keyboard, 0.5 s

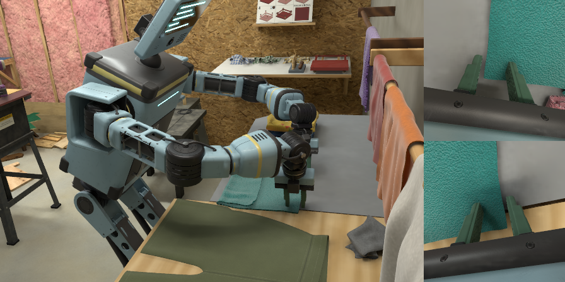R 210 655 1075, 7 97 22, 96 -1 -28, 35. L 267 655 1270, -6 97 -22, -96 1 28, 36. Base. Camera 1512, -3 38 93, 100 7 0

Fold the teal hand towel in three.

R> a2 r1 w1 x3 L> a2 r1 w1 x5
